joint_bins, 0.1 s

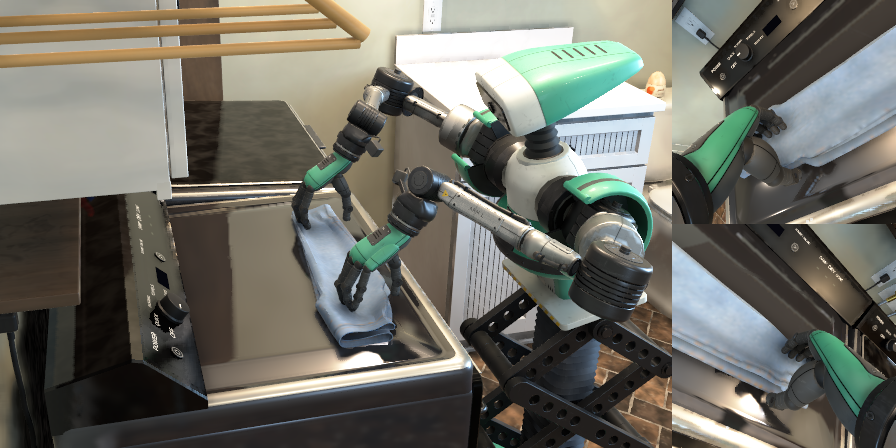R joints 128 55 -95 124 -99 83 -111, 480 -134 987, -9 1 -100, 100 1 -9, 68, tips 15 5 124, 21 89 125, 4 88 125, -12 89 122, -28 90 109. L joints 126 64 -93 125 80 -83 62, 482 181 987, -8 -1 -100, -100 1 8, 68, tips 15 -6 124, 21 -88 125, 4 -88 125, -13 -89 122, -27 -89 109. Torso joints 164. Base. Camera 892 1421 1734, -24 -87 -43, -96 26 1

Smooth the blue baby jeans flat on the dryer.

128 124 128 127 128 128 131 184 128 128 128 128 128 128 128 128 128 128 128 128 128 128 128 128 132 128 128 128 128 124 182 128 128 128 128 128 128 128 128 128 128 128 128 128 128 128 128 128 128 128
